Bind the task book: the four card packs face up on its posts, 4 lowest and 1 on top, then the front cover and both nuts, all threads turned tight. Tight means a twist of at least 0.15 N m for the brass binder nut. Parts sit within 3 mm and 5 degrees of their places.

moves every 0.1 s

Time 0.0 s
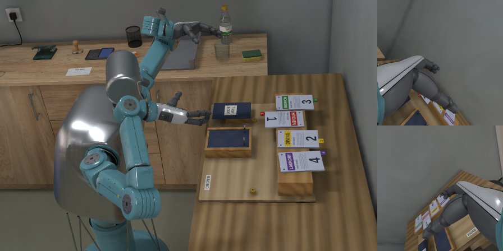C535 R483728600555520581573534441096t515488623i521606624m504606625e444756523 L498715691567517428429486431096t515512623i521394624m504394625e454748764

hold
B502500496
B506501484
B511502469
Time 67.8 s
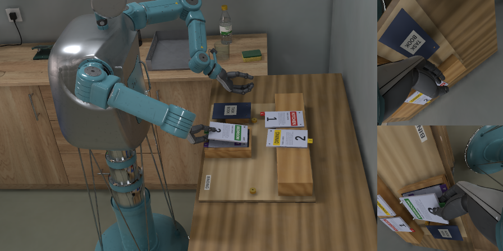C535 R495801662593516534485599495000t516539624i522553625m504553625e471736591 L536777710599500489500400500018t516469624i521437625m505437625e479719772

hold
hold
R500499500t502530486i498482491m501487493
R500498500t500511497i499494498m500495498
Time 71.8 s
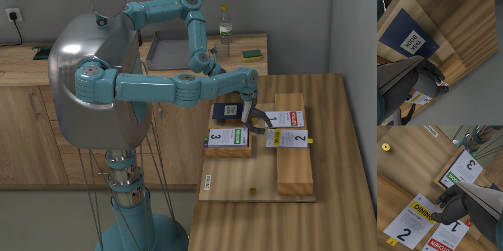C535 R545795653571570488431572513025t515527624i522567625m504567625e478724616 L536777709599500489500400500018t516469624i521437625m505437625e479718772

hold
R502509499e498510504
R503518498e496518508
R503521499499501499500e494518509
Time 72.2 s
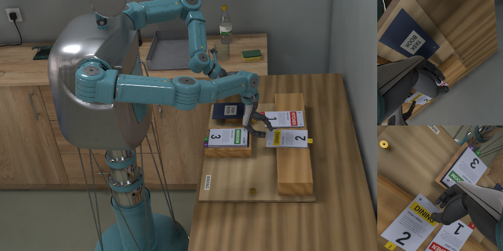C535 R546800653571570487432572513025t515527624i522567625m504567625e477727617 L536777710599500489500400500018t516469624i521437625m505437625e479718772

R503515499499501497500e497514506
R502509499498500495500
R502504499499500495500
R502502500499500495500
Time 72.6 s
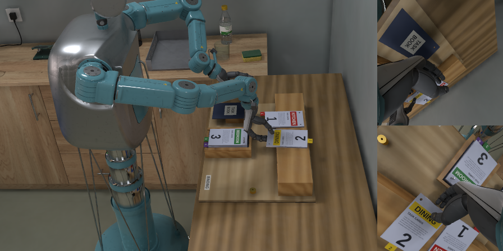C535 R547803653575565486436576512025t515527624i522567625m504567625e476731618 L536777710599500489500400500018t516469624i521437625m505437625e479718772

R502502500499500494500e498506494
R502502500499500494500
R502501500499500495500
R502501500499500495500
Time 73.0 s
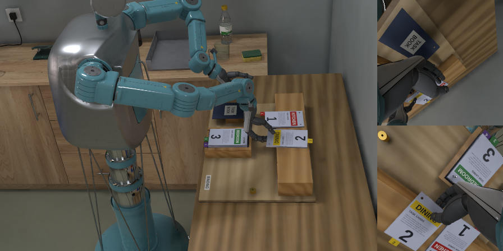C535 R548803653580558485442581510025t515527624i522567625m504567625e475733616 L536777710599500489500400500018t516469624i521437625m505437625e479718772

R502501499499500494500t500502500i500499500m500497500
R502501499499500494500t500504500m500499500
R502500499499500495500t501516496i499491498m500495498
R502500500499500495500t500502500i500497500m500498500
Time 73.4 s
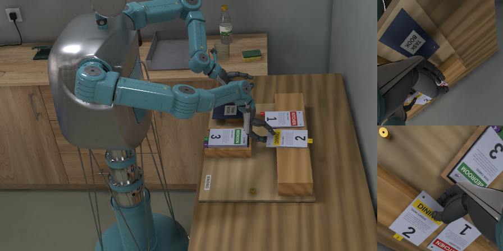C535 R549803652584552484449586509013t516535623i521563624m504564624e475733614 L536777710599500489500400500018t516469624i521437625m505437625e479718772

R502501500499500494500t501509498i499495499m500496499
R502501500499500495500t502515494i499490497m501493498
R502501499499500496500t502521491i499486495m501491497
Rt499491503i501503502m500502502
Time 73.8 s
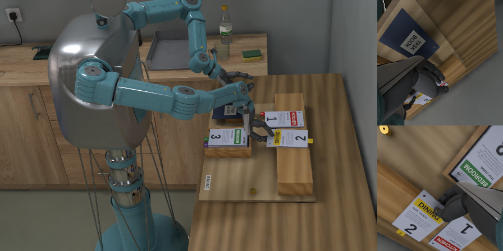C535 R550803652587546483455589508002t516542621i520559624m505559624e475734614 L536777710599500489500400500018t516469624i521437625m505437625e479718772

R500500500500500499500t499486504i501505502m499505502
R500500500t499484504i501506502
Rt501510497i500493497m500495498
Rt503531488i499481493m501488496
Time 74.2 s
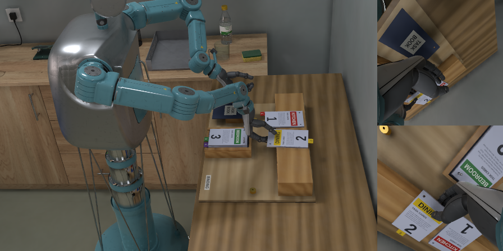C535 R550803652588545483456589508010t516535623i521560624m504561625e475734613 L536777710599500489500400500018t516469624i521437625m505437625e479718772

Rt500506500i500496500m500495500
Rt499494502i500504502m500502501
Rt501509497i499494498m500497499
Rt503526487i499483492m501492495
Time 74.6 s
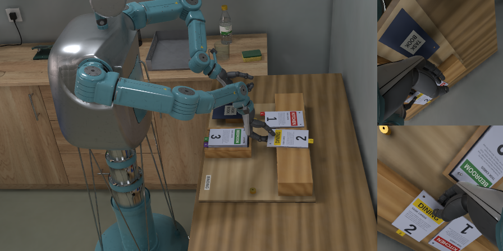C535 R550803652588545483456589508004t516540623i521558624m504559625e475734613 L536777710599500489500400500018t516469624i521437625m505437625e479718772

Rt505535480i499477488m501488493
Rt504531482i499479489m500488494
Rt504530483i499478489m500487494
Ri500477489
hold
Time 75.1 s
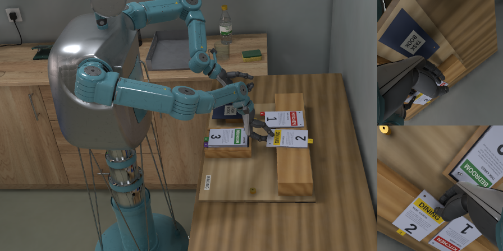C535 R550803652588545483456589508000t515542622i520557624m504558624e475734613 L536777710599500489500400500018t516469624i521437625m505437625e479718772

hold
R499498500499500497500 L499500499500506500500t500502500i500498500m500498500
R499497500499500494500 L498500497501513500500
R498496500498500492500 L497500496501521500500i500499500
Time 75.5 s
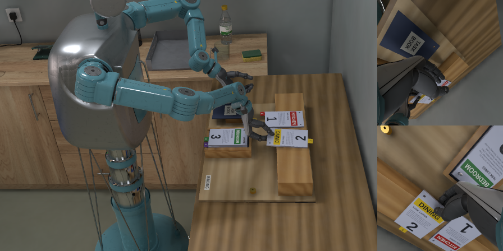C535 R550802652590540483461592507000t515542622i520557624m504557624e475734612 L535777708597500477500400500021t515471624i521435625m505435625e478717775

R498496500498500492500 L497501495501526501500
R498495500498500492500 L496501494501529501500
R498494500499500492500 L496501494501530500500
R497492501499500491500 L497501493501531500500
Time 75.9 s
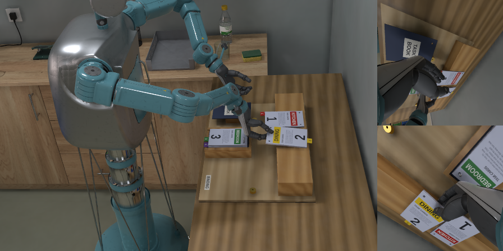C535 R549800652594530482471595505000t516542622i520556624m504556624e475734610 L533778705583501445500400498021t515471624i521435625m505435625e471713783

R496489501498500488500 L497501492501531501500
R493484501497500485500 L498500492501531501500
R490480500497499483500 L498500492501531501500
R488483499497492487500 L498501491501531501500
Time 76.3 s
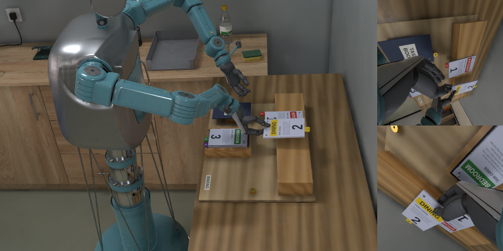C535 R546792653598507483493600502000t516541622i520556624m504556623e475734606 L531778700546503411499400497021t515471624i521435625m505435625e471707784

R487488497498485492500 L498501490501530501500
R486492494498479495500 L498501489501530501500e513504484
R484494493498475497500t504532482i499479489m500490495 L498500488500531501500e513513483
R483494493498473499500 L498501489501531501500e515517479
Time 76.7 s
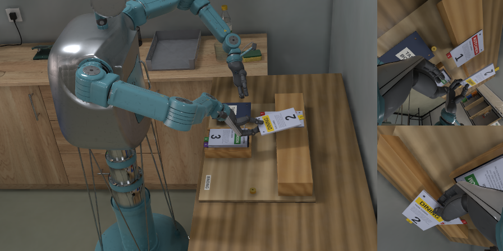C535 R539788651599501515499600498000t516541622i521556624m504556623e473730592 L529778695504504400499400496021t515471624i521436625m505435625e477708777

R483494493498473499500 L498501489501530501500e518515472
R483494493498472499500 L499501489501529500500e519513466
R483494493498472499500 L499501489501527500500e518512462
R484493493498473498500i498481490m501491496 L498500491500521501500e514510466
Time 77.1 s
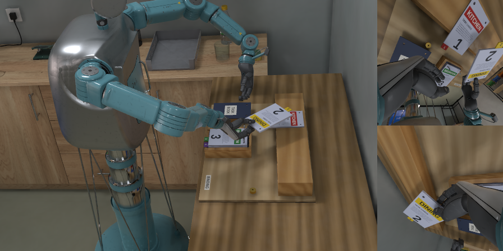C535 R532786650586501552502600495000t516541622i522555623m503556623e468723575 L527779691465506407497400495021t515471624i521436625m505435625e484714764

R484493494499473498500 L499499494500514501500e509508475
R484494494498472499500 L499500498500507500500
R484494494498472499500
R485494495498473499500
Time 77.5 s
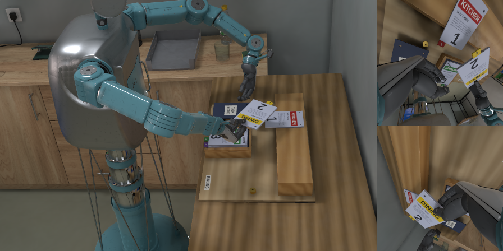C535 R524783648559501581506600494000t516541622i519556623m504555623e463715566 L526779690456505410497400495021t515471624i521436625m505435625e487717757

R485494495499473499500
R485493495499472499500 L501500500
R485494495498473499500
R487494497498475499500
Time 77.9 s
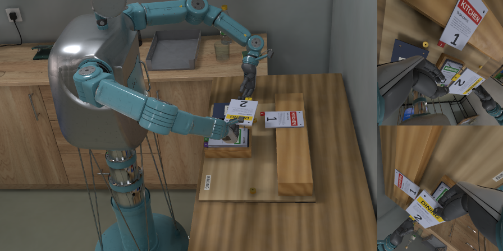C535 R516781647524503597510599494000t516541622i519556623m504555623e461710562 L527779690456505410497400495021t515471624i521436625m505435625e487717757

R489495498499478499500
R492495498500484499500t503532481i501479490
R494497499500489499500
R496499499
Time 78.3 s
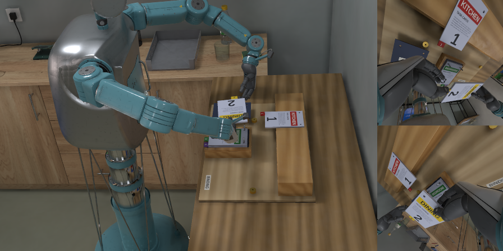C535 R512779646503504600512599496000t516541622i520556623m504555623e461710563 L527779690456505410497400495021t515471624i521436625m505435625e487717757

R498500500500498500500
R500500500
hold
hold
L494498494502499498500
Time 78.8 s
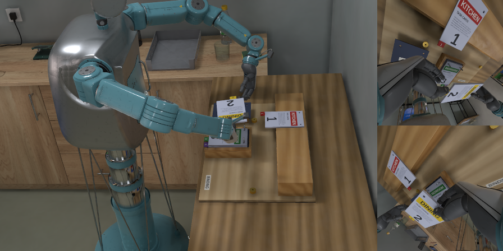C535 R512779646502504600512599496000t516541622i520556623m504555623e461710563 L527779690456505410497400495021t515471624i521436625m505435625e487717757

L488496488503498496500
L486496485502498496500
L488498485501498498500
L491500484
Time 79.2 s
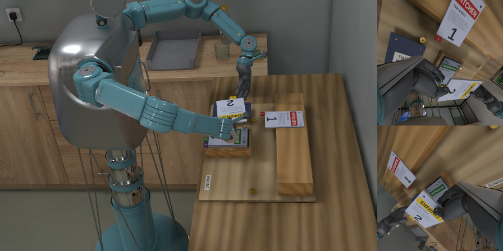C535 R512779646502504600512599496000t516541622i520556623m504555623e461710563 L522778684459510409493401492021t515471624i521436625m505435625e486712761

L493501484
L493501485
L494501487
L496501492
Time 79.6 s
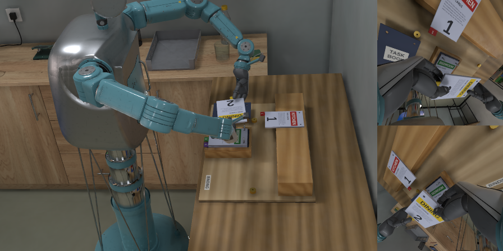C535 R512779646502504600512599496000t516541622i520556623m504555623e461710563 L519778678459510409493401492021t515471624i521436625m505435625e487711759

hold
hold
Lt500497500i500502500m500503500
Lt500495500i500504500m500505500
Lt500495500i500504500m500505500
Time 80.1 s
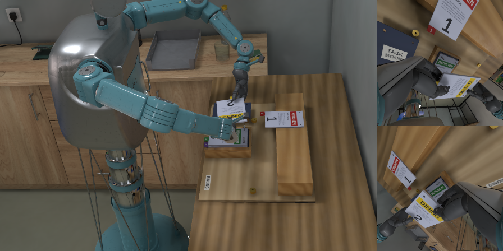C535 R512779646502504600512599496000t516541622i520556623m504555623e461710563 L519778677459510409493401492017t516469624i521437625m505437626e487711759

Lt500495500i500504500m500506500
Rt502533481i499480490m501493497 Lt500496500i500504500m500505500
Lt500496500i500504500m500506500
Lt499496500i500505500m500506500
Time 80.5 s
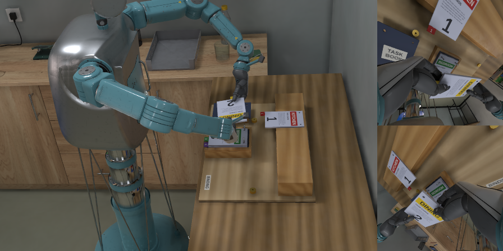C535 R512779646502504600512599496000t515541622i522555623m504556624e461710563 L519778677459510409493401492007t516464624i521442625m505444626e487711759

Lt499499500i500505500m499503500
Lt500500499i500505500m500500499
Li500505500
L500500500t502483494i499508496m500507496
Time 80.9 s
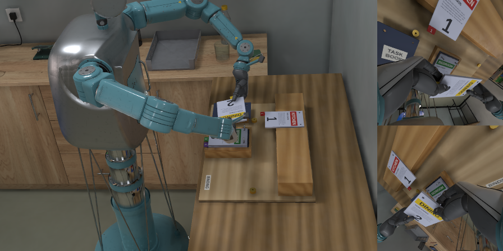C535 R512779646502504600512599496000t515541622i522555623m504556624e461710563 L519778678459510409493401492005t515465624i521447626m504445626e487711759

Ri498482491m500491496 Lt504468486i499517491m500513494
Lt506458477i498523485m501516492
Lt506460478i500524486
Ri502478489 Li502525486m503514493
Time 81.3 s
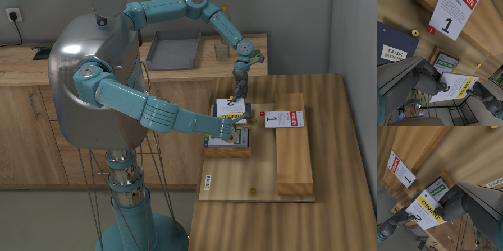C535 R512779646502504600512599496000t514541622i516556623m503555623e461710563 L519778677459510409493401492000t516461624i519446625m501448624e487711759

Lt504462479
hold
hold
Rt500518492i500489495m501496498
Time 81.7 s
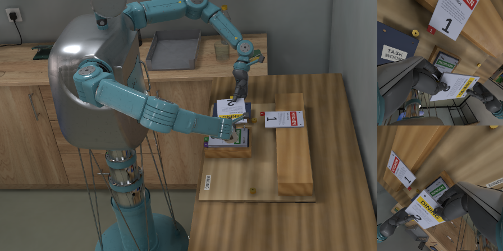C535 R512779646503504600512599496000t515541622i520556624m503555623e461710563 L519778677459510409493401492000t516461624i521447625m501448625e487711759

Rt499500500i499500500m500499500
Rt500499500i499501500m500501500
Rt500499500i499502500m499502500 Lm504515492
Rt500499499i500502500m500503500
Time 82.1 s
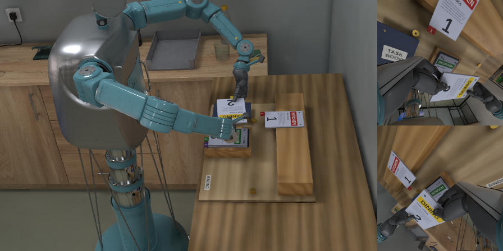C535 R512779646503504600512599496003t515539623i520558624m503556624e461710563 L519778678459510409493401492000t516461624i521447625m501448625e487711759

Rt499498500i500502500m500503500
Rt499497500i500503500m500503500 Lt502462478
Ri500502500
R500500494t500499500i500501500m500501500
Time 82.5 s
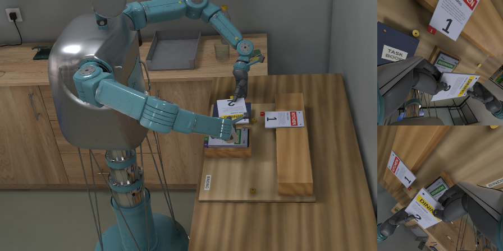C535 R512779646502504600512599496009t515536623i519562624m503560624e461710563 L519779678459510409493401492000t517461624i521447625m504447625e487711759

R499499484t500499500
R500499476500502500500t500497501i501501501m500501501e490497489 L499500502500499500500
R501499472500505500500 L496501506500497500500
R502499476501512501500t500497501m500501501 L493501507500492500500t501463479m502515491
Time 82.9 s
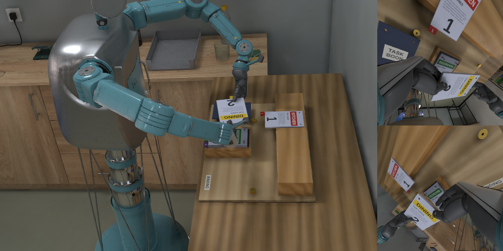C535 R513779637506504600512599496013t515534623i520563625m503561624e457709559 L518779679461510408493401492000t517461624i521447625m504447626e486711761

R502499481502521501500t500497500i500499500m501502500 L491502503500484500500e492489519
R502499485502527501500t500497500m501502500 L488503498500478501500
R503499485502530501500i501500500 L485504494500474502500
R504498486503530501500t500499501m500501501 L483505492500472502500m503515491
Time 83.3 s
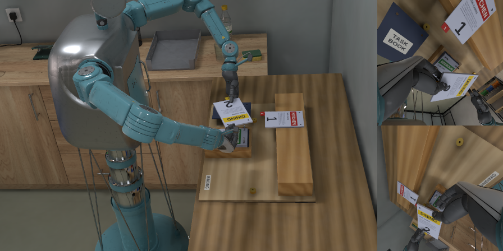C535 R515778630540501592509599495016t515531624i520562625m504563625e449709552 L514780678489510401497401490000t516461624i521447625m502448625e482706768

R504499486503530501500 L483505492500472501500
R505499486502530501500 L483505492499472501500
R506499486502531501500t501500500 L483505491499472501500
R506499486502531501500 L483507491500471501500t500463479m499514492e509506482
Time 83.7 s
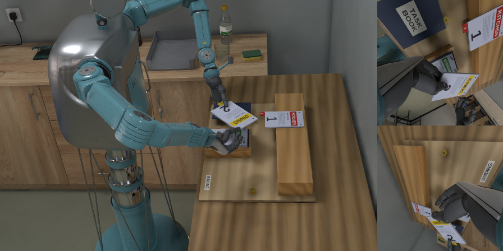C535 R519778623575499566505600495017t515531624i521563625m504563625e445712549 L509782674529509405503400491000t517461624i521447625m506448625e483703767

R506499486502530501500 L482509491500471501500e508523485
R507499487503530501500 L480511490500472501500e506540485
R508498488503531501500 L478513490500472501500e504552482
R508498489502530501500 L479514491500473501500e502554476
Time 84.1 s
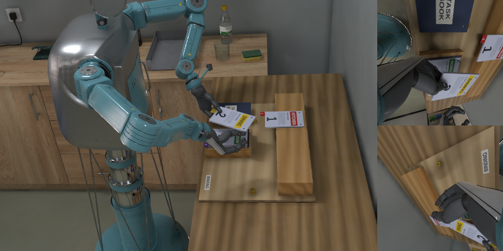C535 R522777616596499528502600498017t515531624i521563625m504563625e449716552 L501787671564510424508401493000t517461624i521447625m506447625e486717759

R508499489502528501500 L482513492500475501500e500548470
R507499490502524501500 L486510493500480500500
R505499492501518501500 L490507495500485500500
R503499495500511500500 L494504497500491500500
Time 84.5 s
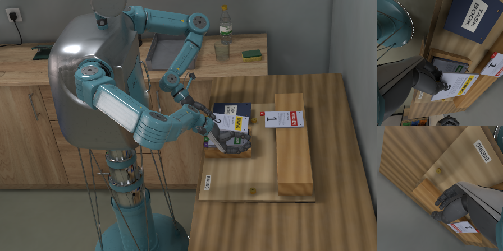C535 R525777611600500494500600500017t515531624i521563625m504563625e456719559 L496791669583512446511401496000t517461624i521447625m506447625e486733748

L497501499500496500500
R501500500500501500500
hold
Lt499463479m499515491
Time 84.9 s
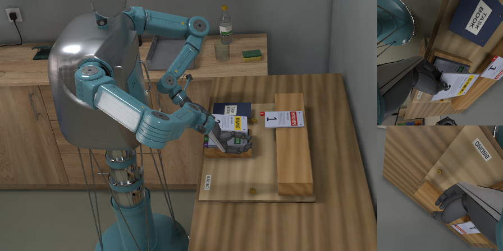C535 R525777610599500490500600500017t515531624i521563625m504563625e457720560 L495792668585512449512401497000t517461624i521447625m506447625e486734746

hold
hold
L501506499502501499500
L501512499503503498500
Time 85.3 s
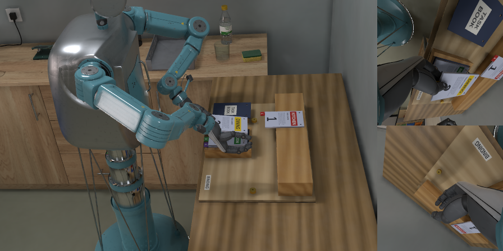C535 R525777610599500490500600500017t515531624i521563625m504563625e457720560 L495792668585512449511401495000t516461624i521447625m505448625e486734746

L500514499503503498500
L500512499502503498500
L499511499
L500510500
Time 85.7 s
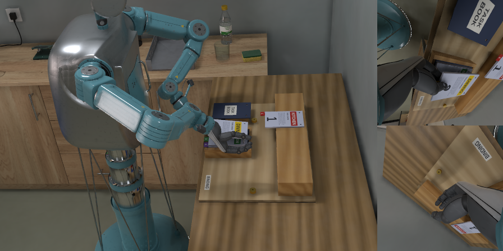C535 R526777610599500490500600500017t515531624i521563625m504563625e457720560 L495798668583511446508401492000t516461624i521447625m505448625e485737745

L500507500500500502500
L501504500501500503500
L501502500501500503500
L501501500500500503500
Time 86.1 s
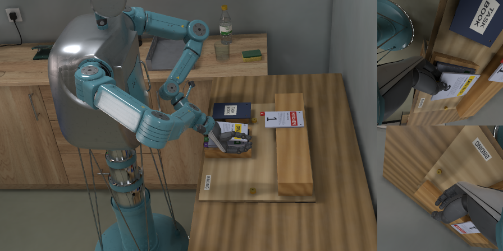C535 R525777610599500490500600500017t515531624i521563625m504563625e457720560 L495800668583515446512401491000t516461624i521447625m505447625e485737745

L501501500t498463480m500516490
L501500500500500501500
hold
hold
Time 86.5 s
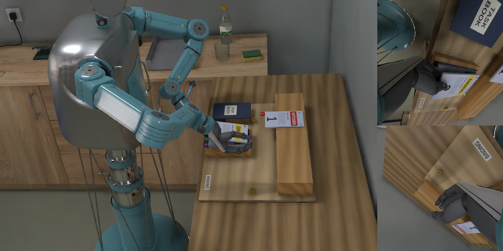C535 R525777610599500490500600500017t515531624i521563625m504563625e457720560 L495800668582516446514401491000t516462624i521447625m505447625e485736745

hold
L500499500t498480492i499513494m500508496
L500497500t500499500i500499500m500501500
L500496500t500501500m500499500
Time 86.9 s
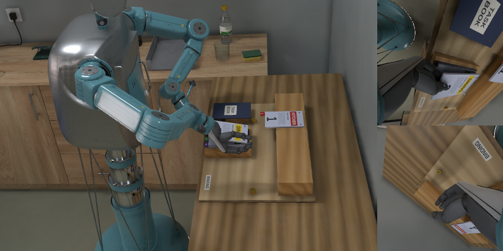C535 R525777610599500490500600500017t515531624i521563625m504563625e457720560 L495800668582516446514401491001t516463624i522447625m505447625e485736745

L500497500t500501500i499498500m500498500
L498500500502500503500t499501499i500498499m500498499
L495503500504500507500t499502499i500498499m500497499
L493504500505500508500t499505499i500494500m500493500
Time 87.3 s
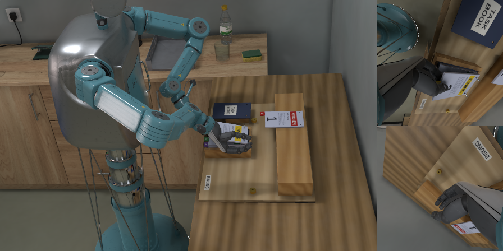C535 R526777610599500490500600500017t515531624i521563625m504563625e457720560 L494800668582522446518402489006t516465624i522444624m505444625e486735745

L493504500506500508500t499504500i499493501m499494500
L493504500506500508500i499493501
L494503500506500509500i499495500
L494502501505500509500i500499500
